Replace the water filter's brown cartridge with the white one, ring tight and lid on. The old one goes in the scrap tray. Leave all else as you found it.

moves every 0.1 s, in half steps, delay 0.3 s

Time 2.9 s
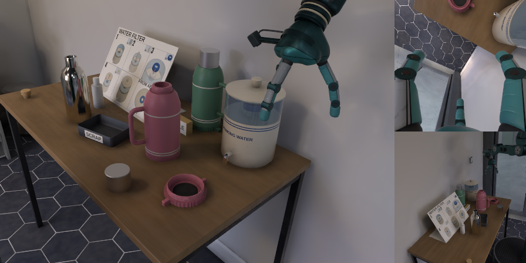C529 R553566402500600500576500565148t500416653i573542653m427542653e503488411

hold
R500494500
R500480500e500480500
R500466500e500466500
R500460500e498462499
R497470501e500470500
R499484502
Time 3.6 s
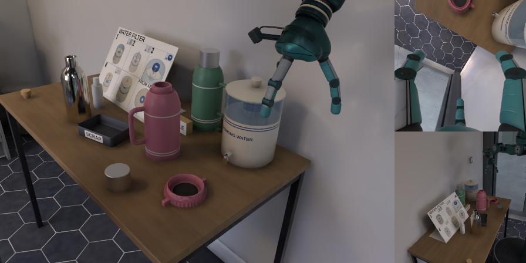C529 R553563402500600500576500565148t500416653i573542653m427542653e503486411

R500498500
hold
hold
hold
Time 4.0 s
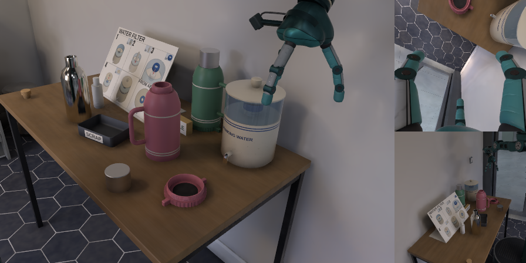C529 R552558402500600500576500565148t500416653i573542653m427542653e503480411

hold
R500500500
R506502499498504496500
R513504498498510492500
R520506498497514486500
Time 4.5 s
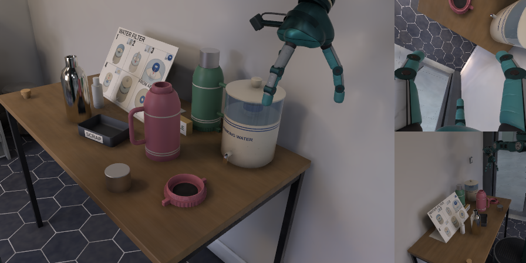C529 R553559402500600500576500565148t500416653i573542653m427542653e503481411

R525508494496518483500
R530508490494522480500
R535510489493528477500
R539510486494534472500
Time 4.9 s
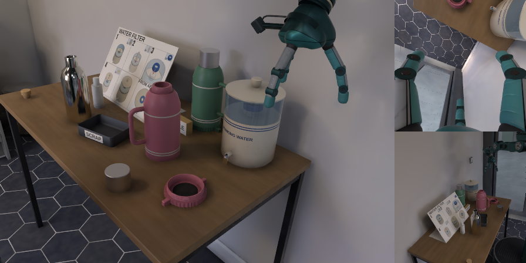C529 R555559401505600498580497560148t500416653i573542653m427542653e503481410

R541510483495538471500e493536493
R541506479494544468500e493536493
R540504478495548466500
R537502474496552465500
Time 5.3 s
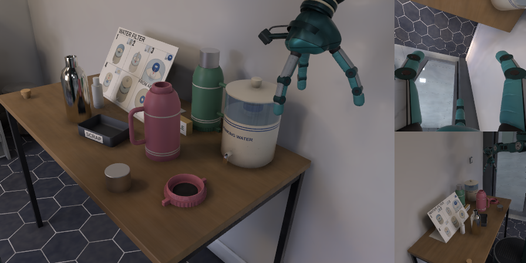C529 R562561399520597491589485544148t500416653i573542653m427542653e502486410

R532502471497556463500
R525500471500562462500
R518498471502564463500
R511498471503566464500
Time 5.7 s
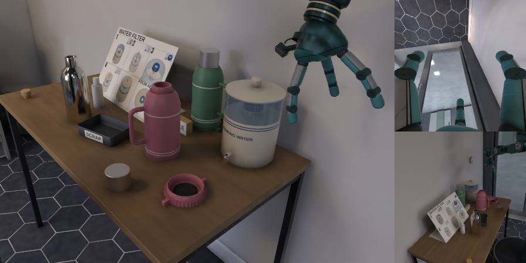C529 R571562394537590477593465513148t500416653i573542653m427542653e501494408

R501500472508570465500
R491500473509572466500
R481502477513574468500
R474504484516574470500
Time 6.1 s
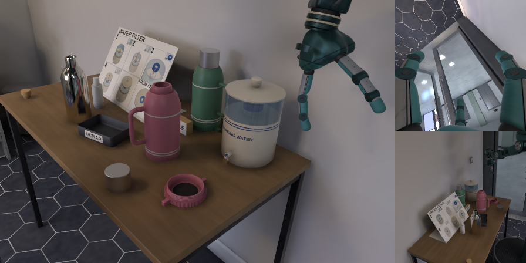C529 R575562387544579458577442473148t500416653i573542653m427542653e497504407

R467506489520572472500
R462508497523572474500
R457512504526570476500
R456512510529568480500
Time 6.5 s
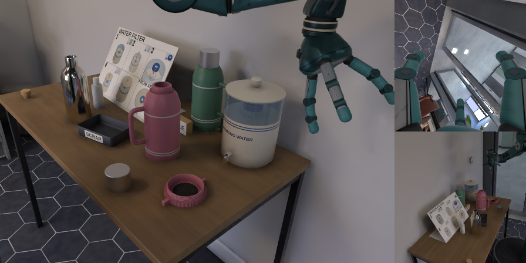C529 R572562382535574442537433436148t500416653i573542653m427542653e492514405

R456512518532566482500
R456512525533562485500
R457512532533558488500
R457508535534554491500
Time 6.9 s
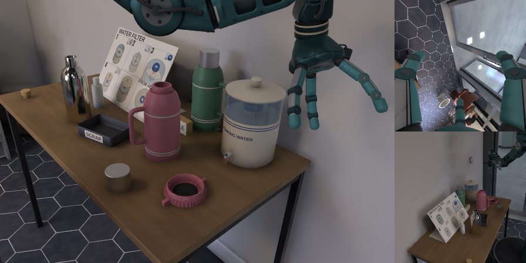C529 R563564382518580443487444418148t500416653i573542653m427542653e486523404

R461506537534550491500
R465502537533546492500
R470500538533540497500
R473498535530536497500
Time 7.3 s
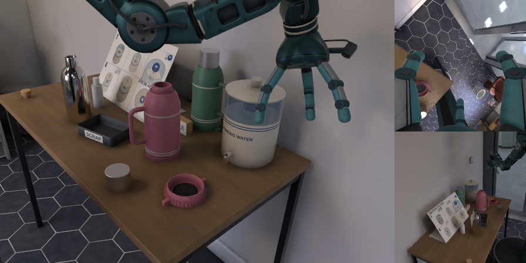C529 R554567389505591459448468421148t500416653i573542653m427542653e479531403

R476498535527530498500
R478496531524526499500
R481494526522522499500
R486494522517518499500
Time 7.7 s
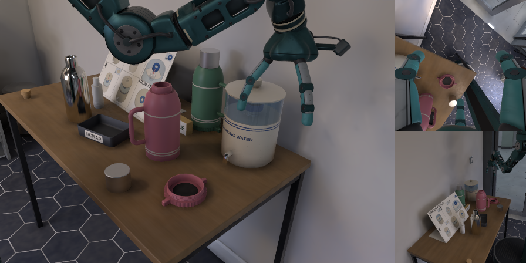C529 R547567398500598480425487436148t500416653i573542653m427542653e474536402

R489496517513512498500
R493498512508508498500
R497498505504504500500
hold
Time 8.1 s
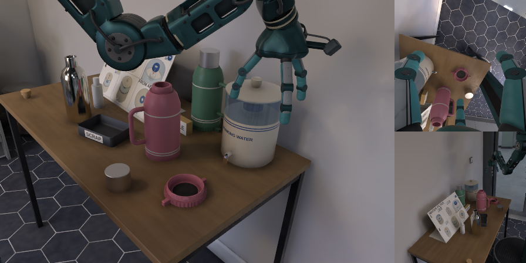C529 R543566404500600496415498448148t500416653i573542653m427542653e470539402

hold
hold
hold
B505500508
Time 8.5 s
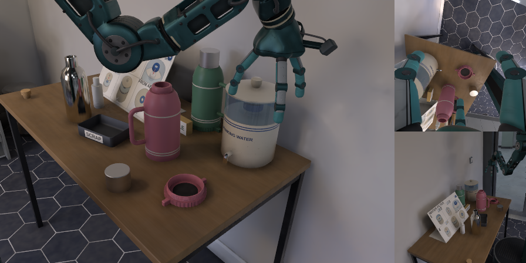C529 R542565406500600500413500451148t500416653i573542653m427542653e469539402

B516500524
R501502506 B528501543
R507504512 B537502556
B540502561
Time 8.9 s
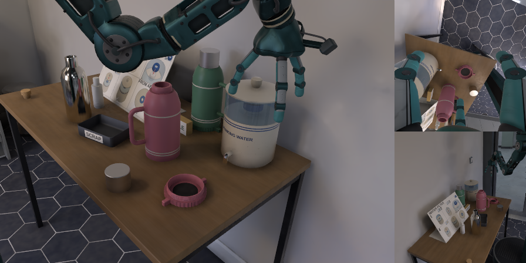C529 R543565408500600500414500450148t500416653i573542653m427542653e470539403

B538502557
B531501547
B519501529
hold
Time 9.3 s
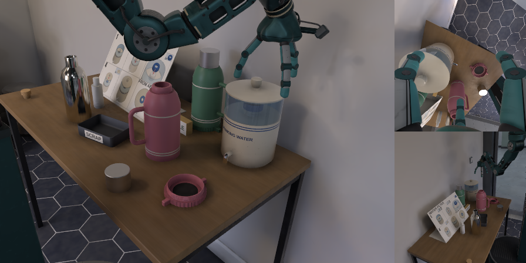C529 R550566442500600500423500437148t500416653i573542653m427542653e477539422

R496496487
hold
hold
hold
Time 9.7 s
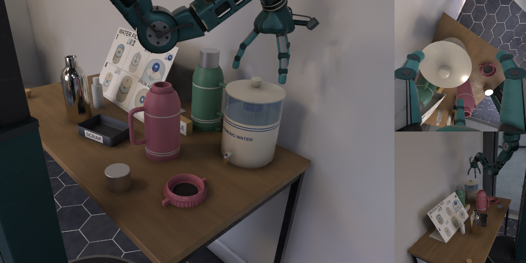C529 R551566457500600499427499431148t500416653i573542653m427542653e481539436

hold
hold
hold
hold
